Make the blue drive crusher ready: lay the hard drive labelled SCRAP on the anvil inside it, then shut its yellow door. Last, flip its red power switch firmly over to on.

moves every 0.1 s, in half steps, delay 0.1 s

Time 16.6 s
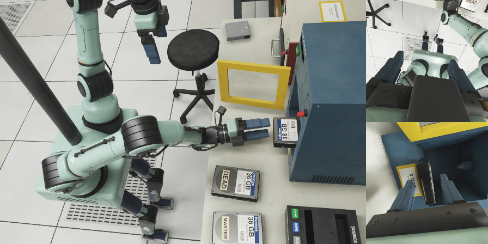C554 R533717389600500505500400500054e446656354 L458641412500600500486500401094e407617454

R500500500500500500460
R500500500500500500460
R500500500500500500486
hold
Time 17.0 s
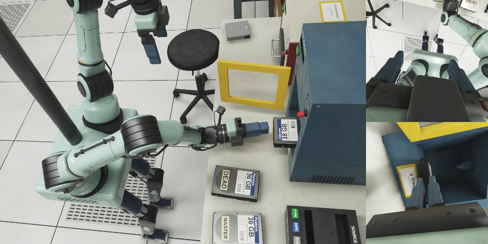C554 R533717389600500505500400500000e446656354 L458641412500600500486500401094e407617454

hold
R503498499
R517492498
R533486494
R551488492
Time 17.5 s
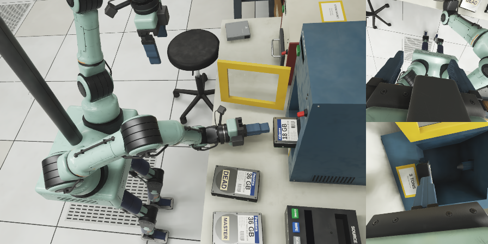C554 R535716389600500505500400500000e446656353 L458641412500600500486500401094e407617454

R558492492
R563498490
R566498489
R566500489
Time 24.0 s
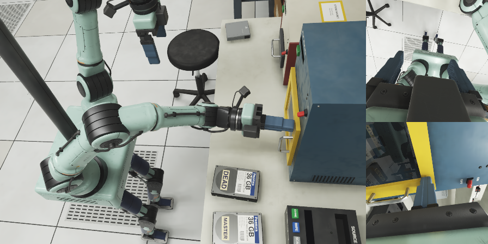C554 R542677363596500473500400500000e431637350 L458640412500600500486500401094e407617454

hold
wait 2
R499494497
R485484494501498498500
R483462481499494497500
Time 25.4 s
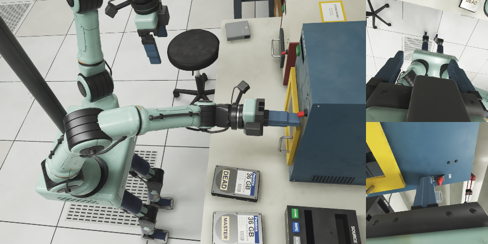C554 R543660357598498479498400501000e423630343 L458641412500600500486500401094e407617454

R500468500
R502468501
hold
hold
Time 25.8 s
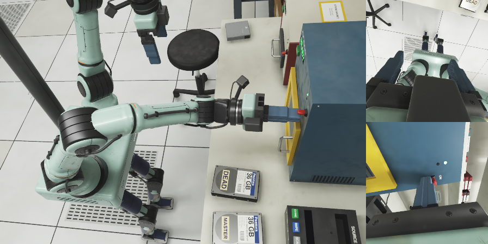C554 R542655357598498479498400501000e421629343 L458640412500600500486500401094e407617454

hold
R503496499
hold
R492502502
R474510506
R442514513
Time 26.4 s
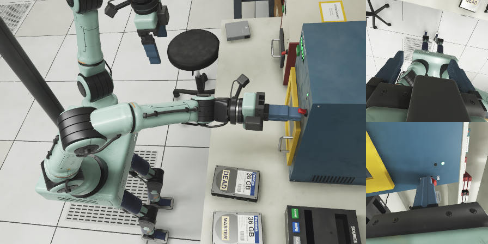C554 R542655357598498479498400501000e421628343 L459641412500600500486500401094e407617454

R407518521
R384512526500498500540
R372510526500500500540
R390508523500500500540
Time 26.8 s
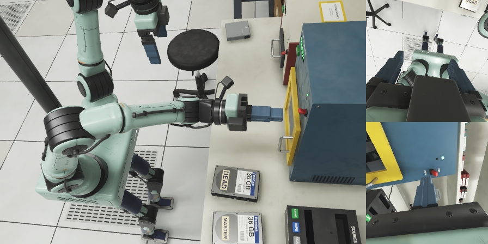C554 R530657360598498479498400501009e414624340 L458641412500600500486500401094e407617454

R430506513500500500540
R469504505500500500540
R492502502500500500515
hold
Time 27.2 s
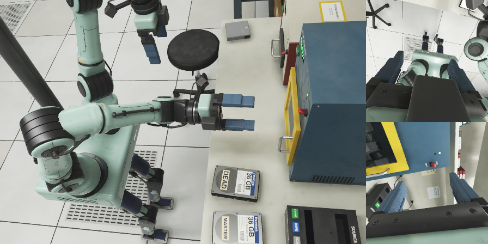C554 R516658362598497480497400501093e406621338 L458641412500600500486500401094e407617454

hold
hold
hold
hold
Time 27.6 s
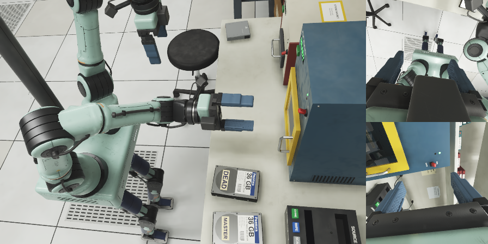C554 R516658363598497480497400501093e406621338 L458641412500600500486500401094e407617454

hold
hold
hold
hold
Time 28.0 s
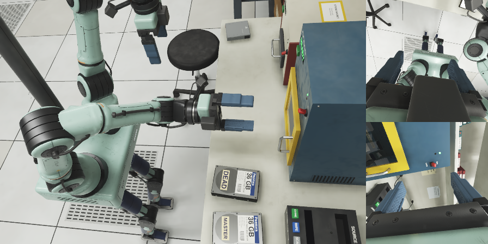C554 R516658363598497480497400501093e406621338 L458641412500600500486500401094e407617454

done
